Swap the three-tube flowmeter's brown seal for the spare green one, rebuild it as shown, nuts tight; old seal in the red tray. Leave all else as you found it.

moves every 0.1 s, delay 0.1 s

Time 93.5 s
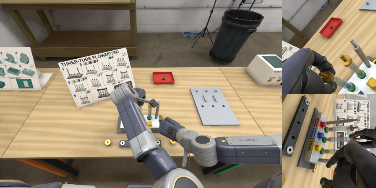C548 R534641321525579556409500541013t515527624i515567626m507544574r490540566l479539559e619573278 L499631348501600504467504406012t515469624i523441625m506441625r490457556l478458551e519583253 E500549

L499502499
L499503499
L499504499
L499505499
L499505499e500500501
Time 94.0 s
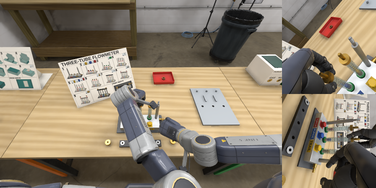C548 R534641321525579556409500541013t515527624i515567626m507544574r490540566l479539559e619573278 L499634348501600504467504406012t515469624i523441625m506441625r490457556l478458551e518584252 E500549

hold
hold
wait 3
Rt500496501i500505501m499500504
Rt500484502i501518502m499501520
Rt500471501i504529501m498522542
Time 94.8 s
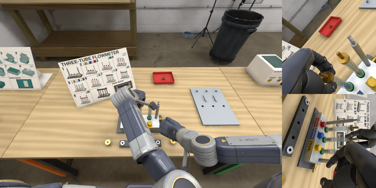C548 R534641321525579556409500541017t515525625i515570627m506543577r490540566l479539559e619573278 L499634348501600504467504406012t515469624i523442625m506441625r490457556l478458551e518584253 E500549

Rt500467498i504529498m498555544
Rt501476496i507520496m501554527
Rm502539507
Rm502517500
hold
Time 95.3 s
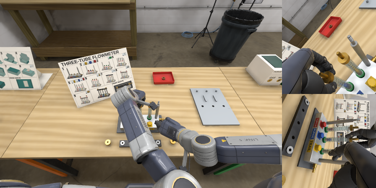C548 R534641321525579556409500541096t515489623i523602626m506602625r490540566l479539559e619573278 L499634348501600504467504406012t515469624i523442625m506441625r490457556l478458551e518584253 E500549

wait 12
Lt503478493
hold
hold
hold
hold
R501501498497504502500t500514502i500494500m500492500 L499500499500501500500t502488497i499506498m500505498
R503503497494508505500t500518502i500490500m500488500 Lt500500499i500501500m500501500
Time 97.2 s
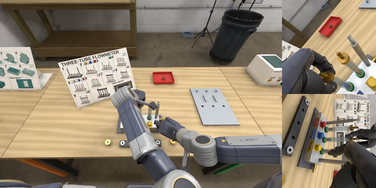C548 R534641320525580554410500543096t516491623i523601626m506605626r490540566l479539559e619573278 L499634348501600504467504406013t515469624i524442625m506441625r490457556l478458551e518584253 E500549

R504503497493510506500t499516501i500490500m500489500 L499500499500501500500t500501500i500498500m500498500
R504503497493510506500t499512500i501491500m500489500 Lt500502500i500497500m500497500
R504504497493509505500t500513500i501489500m500488500 Lt500503500i500496500m500496500
R504504497493509505500t500507500i500490500m500488500 L499497499500499500500t500507500i500491500m500491500r500501502l500501502
R503504497494510506500t500505500i500490500m500488500 L499485499t500512500i500486500m500485500r501503503l501503503
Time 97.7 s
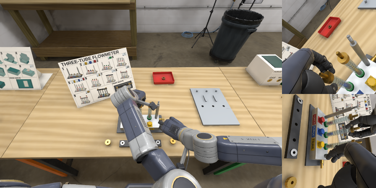C548 R537644319525589538419497559054t515514625i524583626m506584626r490540566l479539559e620575274 L499634348501600504467504406024t515474624i524436625m506436625r490457556l478459551e518584253 E500549

R502504497494510506500t500503500i500496500m500495500 L499473499t500509500i500488500r500502506l501502505
R502505497494509505500t500499500i500499500m500499500 L499468499r500501504e505482504
R502505498494509505500t500505499i500497499m500498499r500501499l500500499 L498469497500499499500i500497500e505481503
R501505498494510506500t500501500i500498500m500498500r500500501l501500500 L494474486500497499500r500500502l500500502e505484492
R500505497494510506500t500503500i500497500m500497500r500501500 L490481474499495499500r500500502
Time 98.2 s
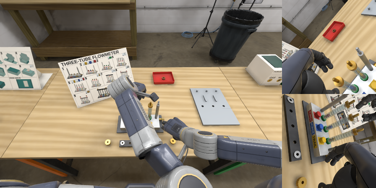C548 R538647317520595523432497573044t515518624i524576625m506577625r490540565l479539559e621579270 L498619346502600504469504405045t515483624i524423625m506423625r490460562l479461557e521575252 E500549

R499506497494510506500t500499500i500501500m500499500r500500501l500500501 L487490462498493499500r500500502l500500502
R499507497494510506500i500501500 L484499456497492499500r500500502
R497507497495510505500i500501500e498510498 L481510457497492499500r500500502l500500502e499503468
R495507499495510505500 L480521462497493499500r500500502e495508473
R493509500496510506500 L481533473e493518480
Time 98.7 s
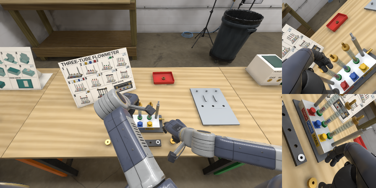C548 R537651316512599509447498585045t515517624i524577626m506576625r490540566l478539560e619585268 L490621325504600500482501402045t515483624i524423625m506423625r490460565l478461559e521576235 E500549

R490510499496511506500 L482541484499499500500e491525489
R487511499497511505500 L482545489l501500500e490528493
R485512500498511505500 L483546490
R483513499498512505500 L483546490e488526494
R482512499498512505500 L484545491e493515500
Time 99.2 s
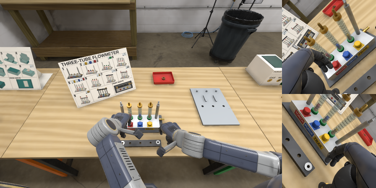C548 R530658316503600502467499594045t515517624i524577626m506576625r490540566l478539560e612599266 L481646318504600499483500401045t515483624i524423625m506423625r490460566l479461560e515591230 E500549

R483512500498511505500 L483545491e498508506
R485512500498511504500 L484543491e497509507
R490508499499507502500 L490526494e497508503
R496502499500502501500
L500500498
